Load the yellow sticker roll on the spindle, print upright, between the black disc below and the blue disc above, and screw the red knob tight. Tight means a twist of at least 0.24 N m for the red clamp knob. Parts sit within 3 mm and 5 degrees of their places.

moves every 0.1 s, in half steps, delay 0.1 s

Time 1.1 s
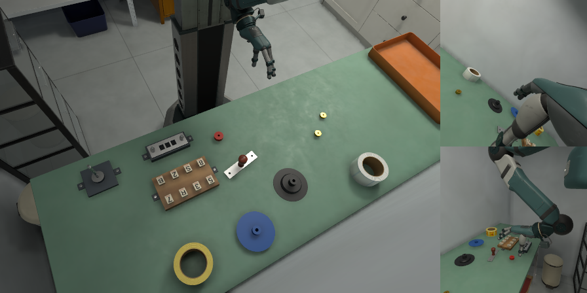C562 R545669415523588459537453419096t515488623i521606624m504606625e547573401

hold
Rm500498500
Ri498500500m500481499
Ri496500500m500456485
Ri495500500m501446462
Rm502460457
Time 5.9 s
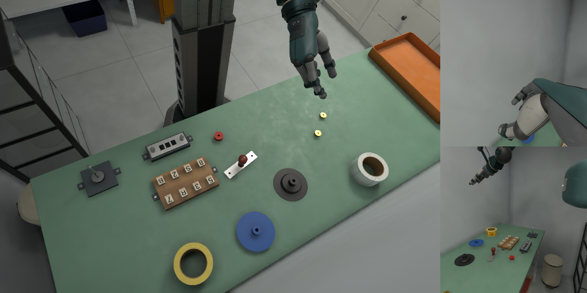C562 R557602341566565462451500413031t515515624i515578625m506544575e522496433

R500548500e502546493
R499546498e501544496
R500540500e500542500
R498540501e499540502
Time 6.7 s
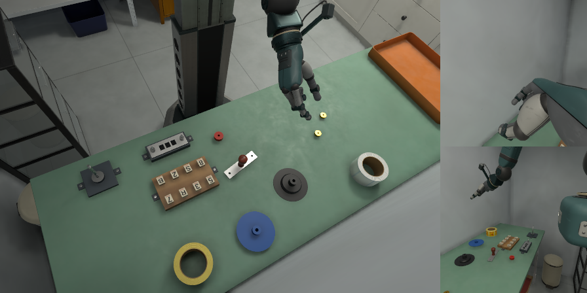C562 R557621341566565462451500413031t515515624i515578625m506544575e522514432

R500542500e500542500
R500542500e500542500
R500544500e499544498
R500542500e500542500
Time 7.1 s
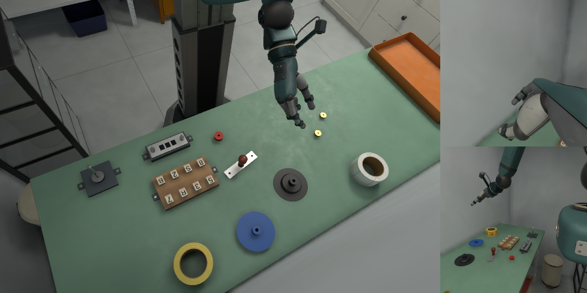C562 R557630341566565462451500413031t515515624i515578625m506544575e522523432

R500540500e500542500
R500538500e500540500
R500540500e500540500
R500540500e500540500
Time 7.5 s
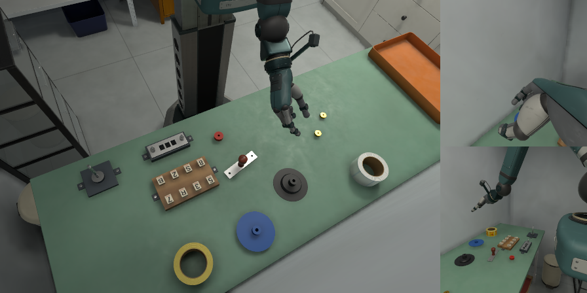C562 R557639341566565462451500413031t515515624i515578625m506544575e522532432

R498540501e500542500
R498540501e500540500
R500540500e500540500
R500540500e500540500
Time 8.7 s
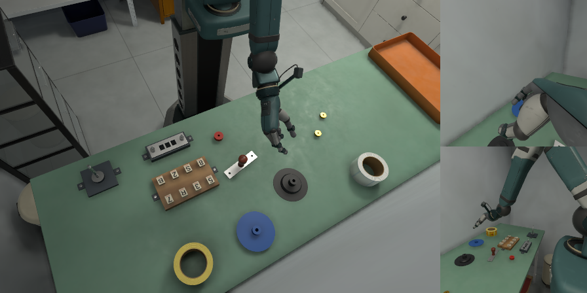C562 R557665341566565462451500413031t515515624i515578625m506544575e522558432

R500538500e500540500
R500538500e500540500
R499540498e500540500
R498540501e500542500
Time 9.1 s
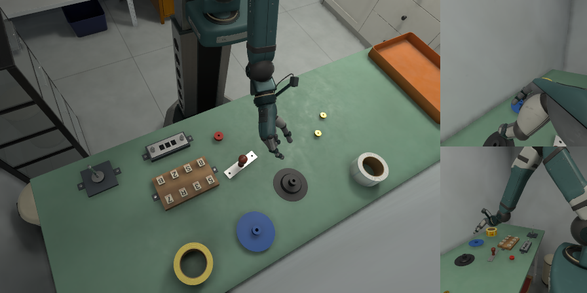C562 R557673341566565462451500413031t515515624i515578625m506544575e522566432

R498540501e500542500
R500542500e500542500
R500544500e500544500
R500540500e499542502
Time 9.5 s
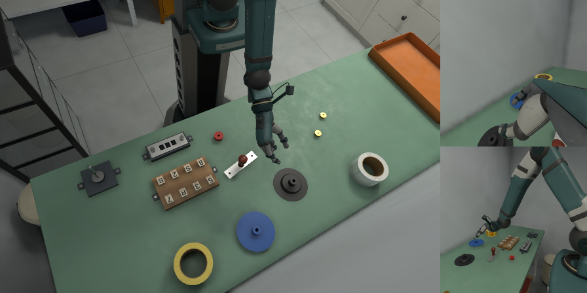C562 R557682341566565462451500413031t515515624i515578625m506544575e522575432

R500532500e498538507
R500526500e498532507
R500520500e499524504
R500514500e500514500
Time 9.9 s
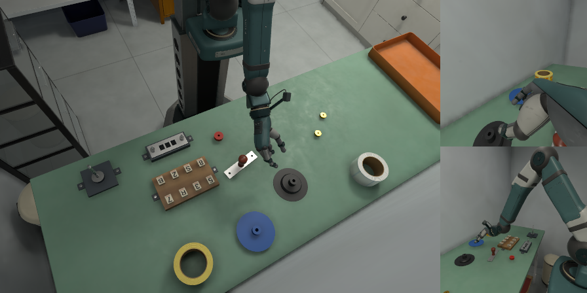C562 R557689341566565462451500413031t515515624i515578625m506544575e521583433

Re499508498
hold
hold
R504510499
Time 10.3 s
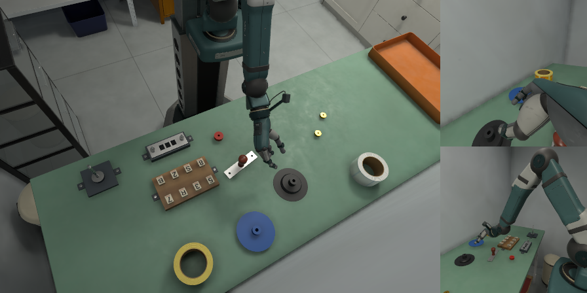C562 R557690341566565462451500413031t515515624i515578625m506544575e521585433

R509520495
R516534491500498500500
R520546490500496500500
R522552489
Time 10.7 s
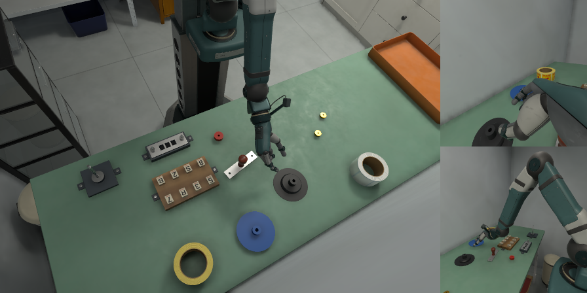C562 R559695340567565463452500412031t515515624i515578625m506544575e523587430

R524552489500496500500
R520544492
R517534493500498500500
R511522495
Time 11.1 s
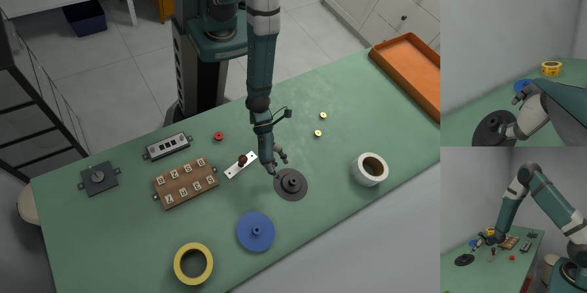C562 R564705338568565465454500411031t515515624i515578625m506544575e527595421

R507516496
R504508499500500500500
hold
hold
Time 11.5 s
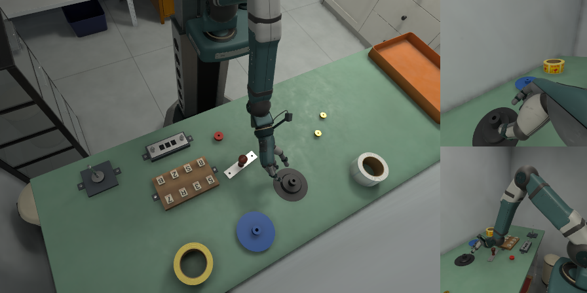C562 R566708337568564465455500411031t515515624i515578625m506544575e528597419

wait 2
R507508496500498500500
R516516491
R527526486500496500500
R533530486500496500500
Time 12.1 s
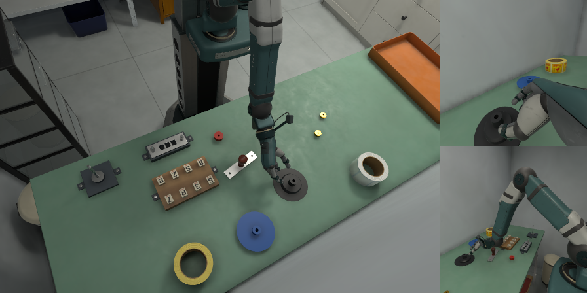C562 R568710336569564466456500410031t515515624i515578625m506544575e529599418

R533530486500496500500
R529526487500496500500t500506500i500495500
R522520489
R515512493500498500500t500506500
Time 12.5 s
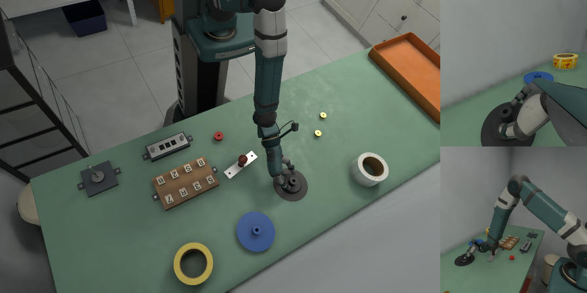C562 R574716333570565469459500409027t515518624i515576625m506544575e533605413

R507506496t500504500i500496500
Rt500504500i500496500
Rt500504500i500496500
Rt500504500i500496500
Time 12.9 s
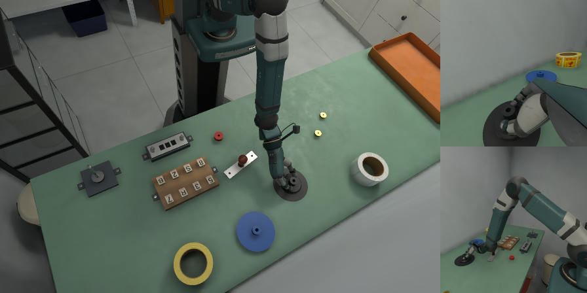C562 R576717332570564469459500409019t515523624i515571625m506543574e534607412

Rt500504500i500496500
Rt500504500i500496500
Rt500504500i500496500
Rt500502499i500498499
Rt501508498i501492498m500500498
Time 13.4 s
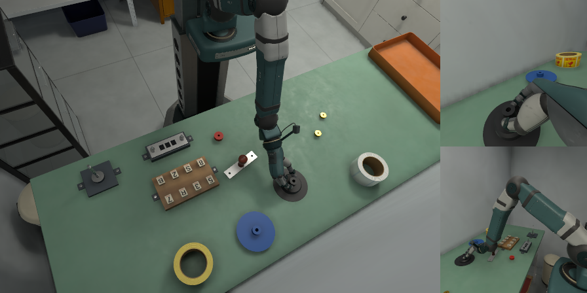C562 R576717332570564469459500409013t515527625i515567626m506543574e534607412

Rt501514496i502487496m500500497
Rt501515496i502485496m500500497
Rt501515496m500500497
Rm500500497
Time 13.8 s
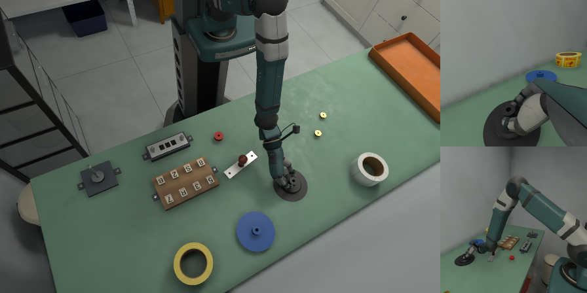C562 R576717332570565469459500409011t515528624i516565625m506544571e534607412

Rm500500497
R500496500m500500497
R500486500
R499472502m500500497
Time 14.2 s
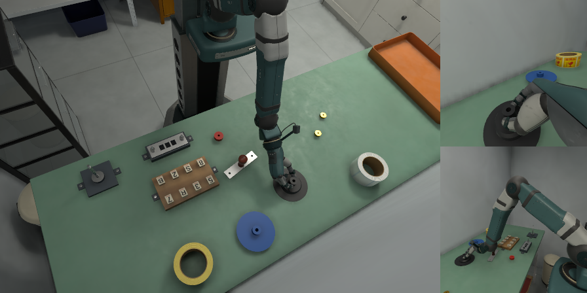C562 R576717332570565469459500409011t515528624i516565625m506544568e534607412

R498450501
R496432499m500500497
R487420500500502500500
R473418500500504500500
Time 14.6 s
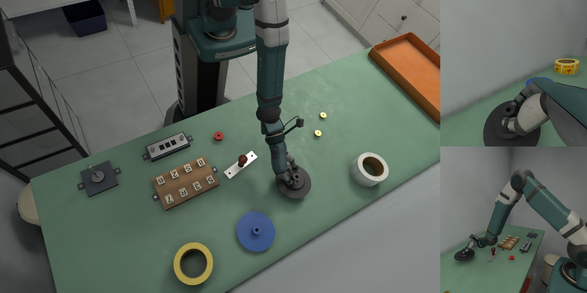C562 R575705332570565469459500409011t515528624i516565625m506544564e532600417

R449426497500508500500m500501499
R427440493500514500500
R410460492500516500500
R395478492500520500500
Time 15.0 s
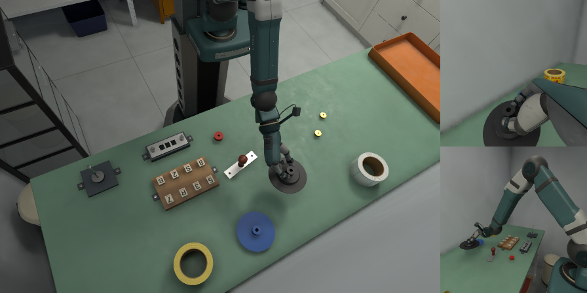C562 R563691331567564463452500412012t515528624i516565625m506545563e525590426

R389488492500520500500
R388492490500520500500
R388492490500522500500
R386494490500522500500
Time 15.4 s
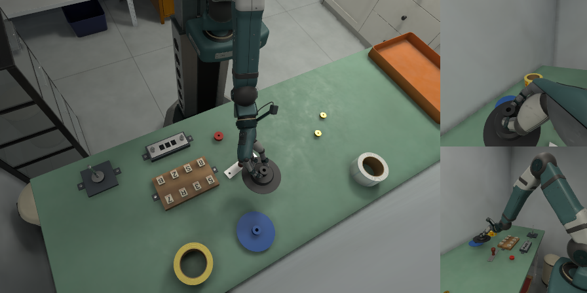C562 R540688329561564454440500420012t515528624i516565625m506545563e517587429

R386494490500522500500
R387494492498522501500
R387492492498522501500
R386492490501522502500
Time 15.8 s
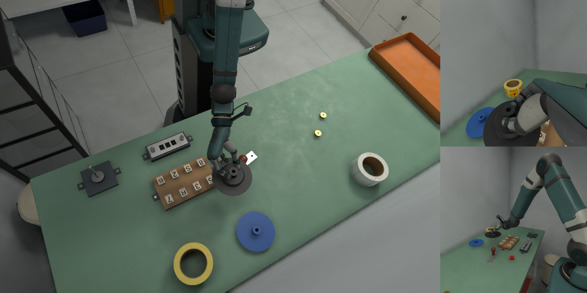C562 R517687327553564444428500431012t515528624i516565625m506545563e510586430

R384492491501522502500
R387494492500520500500
R387494492500520500500
R387492492500520500500
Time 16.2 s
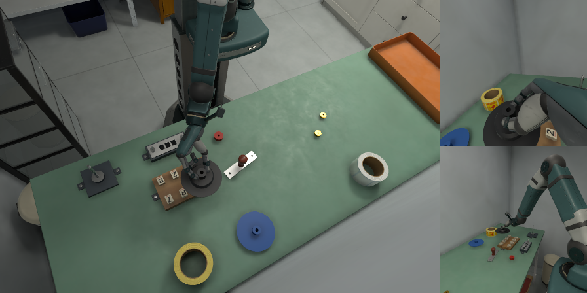C562 R493686324544564437418500443012t515528624i516565625m506545563e502586430

R384492491500520500500
R385494493500520500500
R387494492501518502500
R387492492501518502500
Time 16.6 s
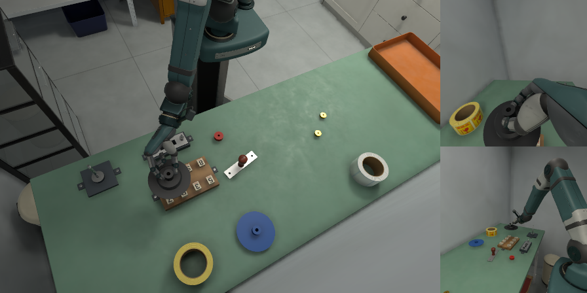C562 R470684322535564432411500455012t515528624i516565625m506545563e495588429

R389492492500518500500
R391494493500518500500
R403494496500514500500
R415494496498512501500
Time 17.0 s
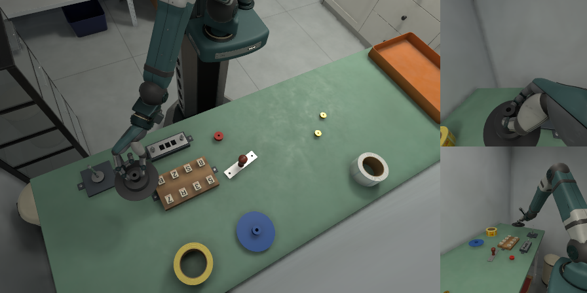C562 R447683320526565428406501466012t515528624i516565625m506545563e487591428

R432496497498510501500
R447496497500508500500
R462498499
R473498500501504502500
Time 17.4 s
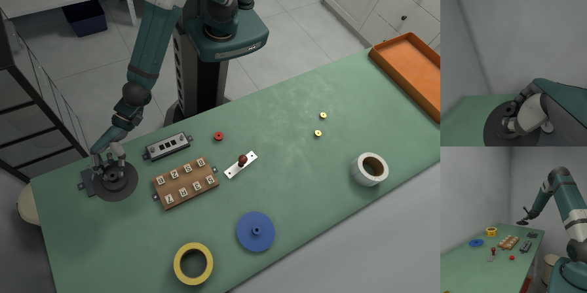C562 R434682319521564427404501473012t515528624i516565625m506545563e482594426

R484498501
hold
hold
hold
hold
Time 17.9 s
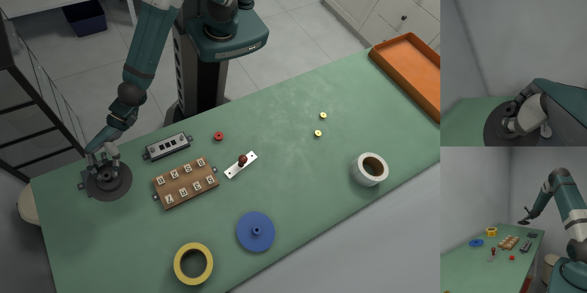C562 R431682319520565426404500474012t515528624i516565625m506545563e481594426

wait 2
R492500507500502500500
R479500515500504500500
R466500525500508500500
R457500532500510500500
R452502533500510500500
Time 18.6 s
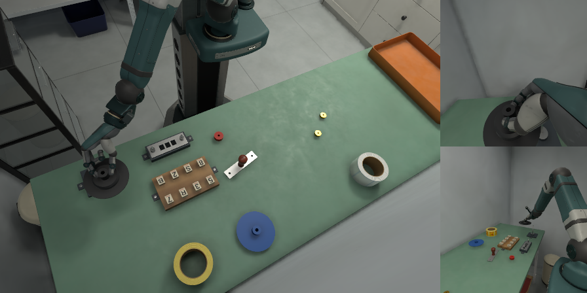C562 R427682321518565426403500476012t515528624i516565625m506545563e480594427

R450502534500510500500
R452502533500510500500
R453502533500510500500
R464508525500508500500
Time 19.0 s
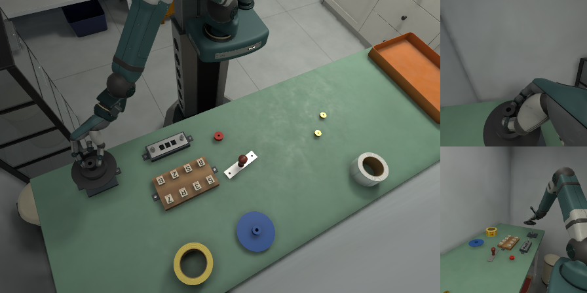C562 R417683328513564425401500483012t515528624i516565625m506545563e476594430

R474516518
R486522510
R493524506500502500500
R499526502
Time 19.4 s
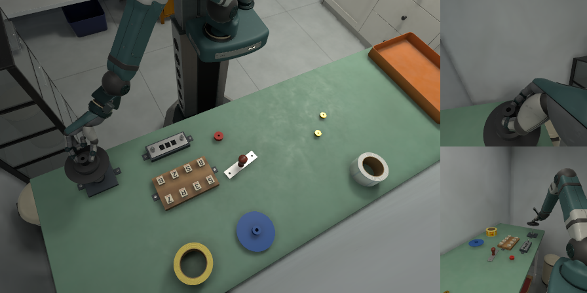C562 R411686332510565424401500487012t515528624i516565625m506545563e474595430

R500528500
R500538500
R500548500
R500554500
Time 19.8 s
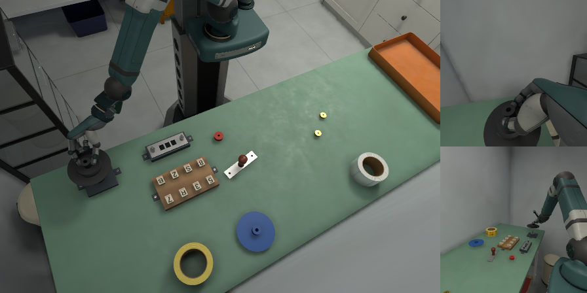C562 R411692332510564424401500488012t515529624i516565625m506545563e472598427

R500556500
R501554502t503515496
R502548501
R502538499
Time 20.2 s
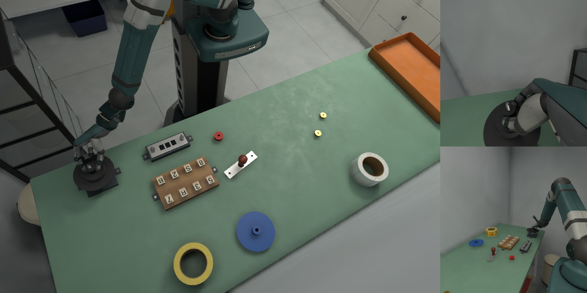C562 R411704332510564424401500488011t515529624i516566625m506545563e468605423

R502528499
R500522500
R500516500
hold
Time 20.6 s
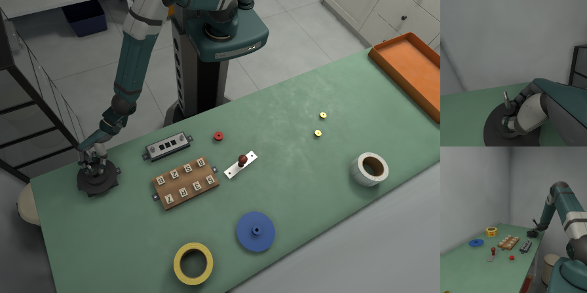C562 R411710332510564424401500488011t516529624i516566625m506545563e466609420

R502502499t501511497i501489497
Rt500504499i500496499
Rt500499500i500501500
Rt500497500i500503500
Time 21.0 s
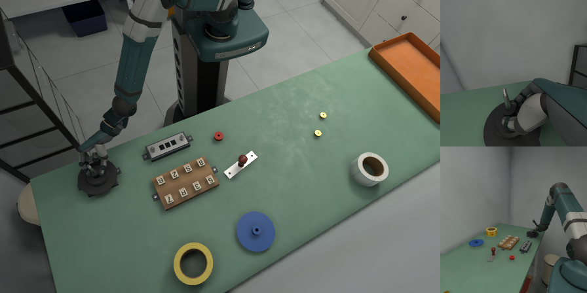C562 R411712332510564424401500488012t516529624i515567625m506545563e466610420

Rt500495500i500504500
Rt500487500i500511500m500499505
Rt500490500i500508500m500498507
Rm500499507
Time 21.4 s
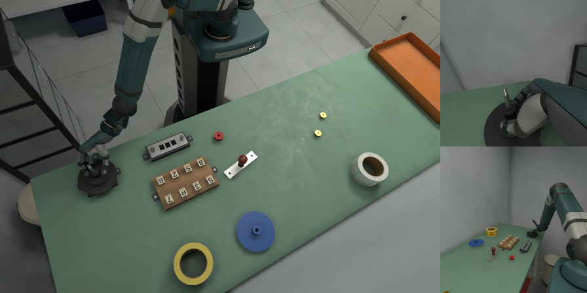C562 R411712332510564424401500488025t516520624i515575625m506544566e466610420

Rm500500506
hold
hold
Rm500500501
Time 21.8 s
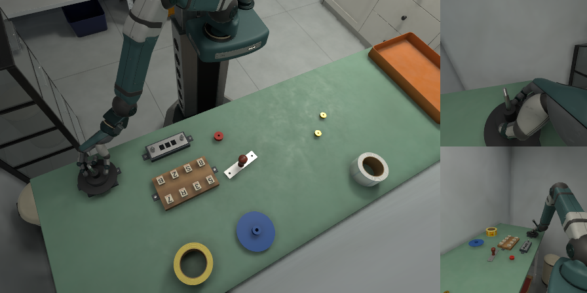C562 R411712332510564424401500488029t515516624i515578625m506543573e466610420

Rm500500501
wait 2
R501486502
R499470504
R500448506
R499432504
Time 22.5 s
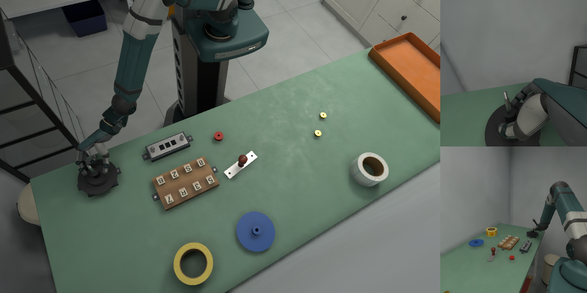C562 R411709333510564424401500488029t516516624i515578625m506543574e467608421

R501418504
R508414500
R527430479498494501500t500505500i501496500
R549456454498490501500t500503500i500497500
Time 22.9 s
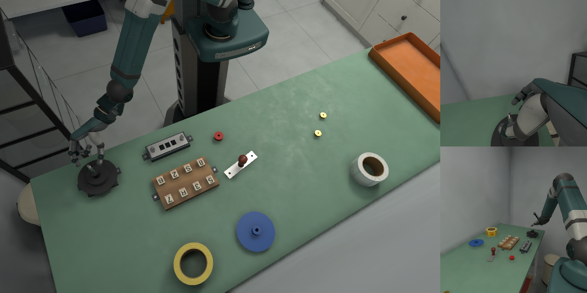C562 R411693333510564424401500488029t516516624i515578625m506543574e472598428

R567486432498486499500t500506500i500495500m500500499
R575506423496484499500t499500500i499500500m500501500
R580518420496484499500
R580520420496484499500t500498500i500501500m500500501
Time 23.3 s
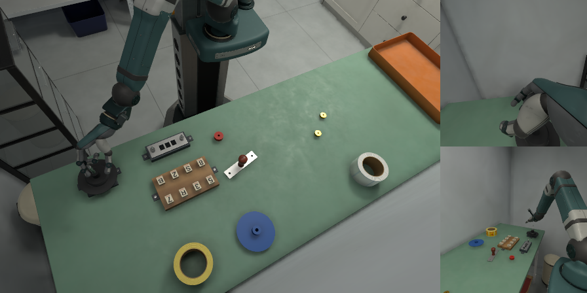C562 R424688321517563424402500479023t515521624i515573625m506543573e477598424

R580518420498484499500
R580518420498484499500
R580518419496486499500
R580520419496486499500
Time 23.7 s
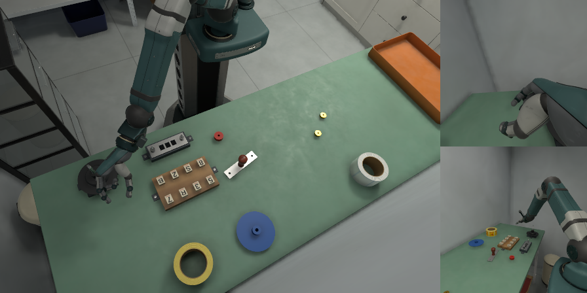C562 R441692304526561425405500467025t515519624i515575625m506544574e481605415

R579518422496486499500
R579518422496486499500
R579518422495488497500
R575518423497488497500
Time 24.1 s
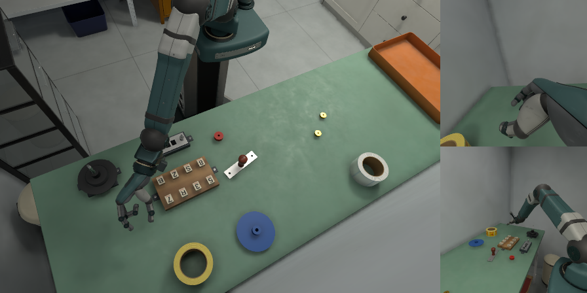C562 R458696287534559427409500458025t515519624i515575625m506543574e486614406

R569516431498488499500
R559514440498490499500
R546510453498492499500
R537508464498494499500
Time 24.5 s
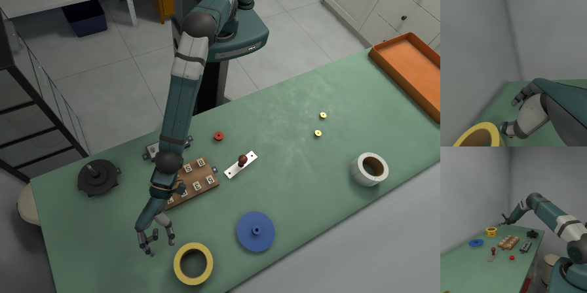C562 R472699273541557429413500450025t515519624i515575625m506543574e492626399

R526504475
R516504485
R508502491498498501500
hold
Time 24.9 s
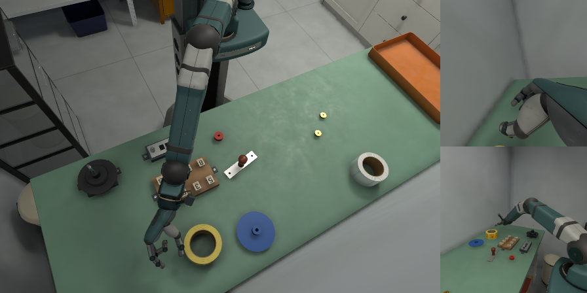C562 R478701267543556430415501448025t515519624i515575625m506543574e494632397

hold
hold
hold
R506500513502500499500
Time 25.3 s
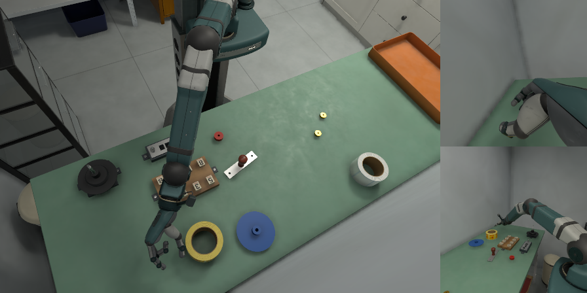C562 R479701266543556429415500448025t515519624i515575625m506543574e494632396

R514500527504498501500
R524500545506496505500
R531504553508494506500
R532520538507494504500
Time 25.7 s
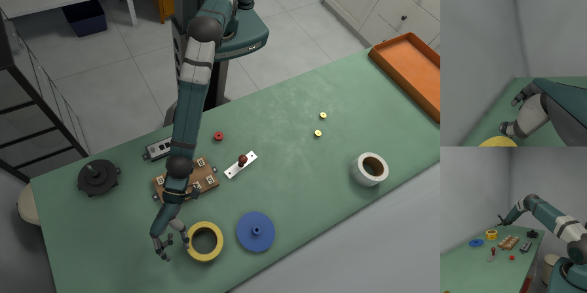C562 R482701273544559432416500446025t515519624i515575625m506543574e495626398

R529536512505494503500
R525546493
R518542484501496502500t500505500i500495500
R512530486500498500500
